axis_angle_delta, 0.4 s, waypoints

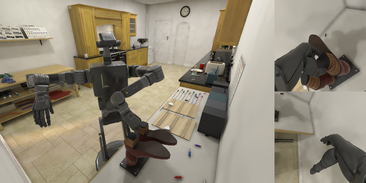R 298 -399 326, 0 0 -100, 100 1 0, 96, tips 15 -12 123, 21 106 124, 4 106 125, -13 107 122, -28 104 102. L 515 30 251, -3 10 -99, -88 -47 -2, 28, tips 14 -17 124, 14 -74 125, 6 -45 63, -10 -43 56, -22 -42 51. Base. Camera 1022 -129 778, -84 31 -44, 35 94 0

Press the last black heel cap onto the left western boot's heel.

right position: 0.1 0.0 0.0; thumb: 0.0 0.0 0.0
left position: -0.1 -0.1 -0.3; rotation: -0.19 0.98 -0.10 0.4; gripper: 3.0; thumb: 0.0 0.1 0.0; index: 0.0 -0.2 0.0; middle: 0.0 0.0 0.0; ring: 0.0 -0.1 0.0; little: 0.0 0.0 0.0
base: 0.0 0.0 0.0
